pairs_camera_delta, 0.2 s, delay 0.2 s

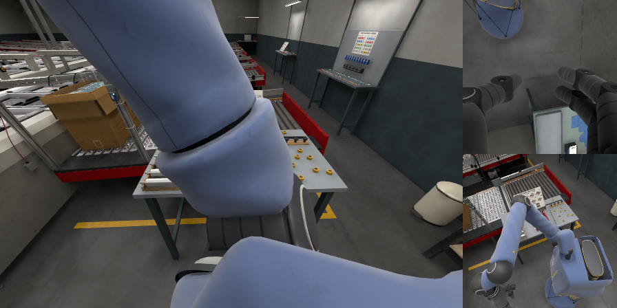R -422 116 -233, 15 91 39, -7 40 -91, 47, tips 0 -35 177, 15 34 178, -15 34 178. Base. Head -74 37. Camera 652, 0 -80 -60

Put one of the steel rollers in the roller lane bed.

position x=-10 y=-20 z=+21 rotation rx=-5.6 ry=-2.0 rz=-3.7 grip=+1 thumb thumb_x=+0 thumb_y=+0 thumb_z=+0 index index_x=+0 index_y=+0 index_z=+0 middle middle_x=+0 middle_y=+0 middle_z=+0 | base forward=+0 left=+0 turn_left=+0.0 | head pan=+0.1 tilt=+0.0
